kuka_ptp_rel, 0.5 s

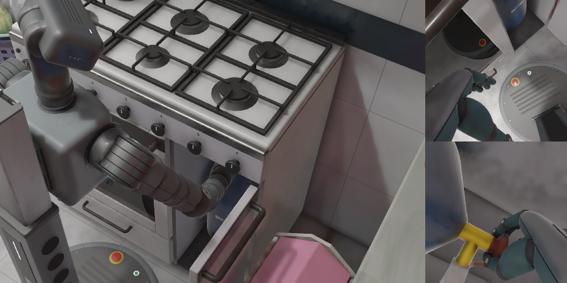R joints 29 18 -61 40 -118 -32 84, 593 -167 554, 91 -38 -18, 39 92 1, 23, tips 22 32 122, 23 64 124, 5 75 126, -10 42 57, -22 41 52. L joints 3 31 -60 143 16 -111 73, 147 53 634, -55 -7 -83, -84 1 55, 96, tips 15 12 123, 21 -106 124, 4 -106 125, -13 -107 122, -28 -104 102. Torso joints 561. Camera -427 -754 1917, 53 39 -75, 62 -78 3

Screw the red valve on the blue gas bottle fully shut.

R: PTP_REL {A1 -2.31, A2 -13.35, A3 16.73, A4 -6.09, A5 11.74, A6 -6.23, A7 -24.32}
R: GRIP(8.0)
R: SET_thumb({thumb_x -1.1, thumb_y -0.3, thumb_z 0.1})
R: SET_ring({ring_x 0.1, ring_y 1.3, ring_z -1.1})
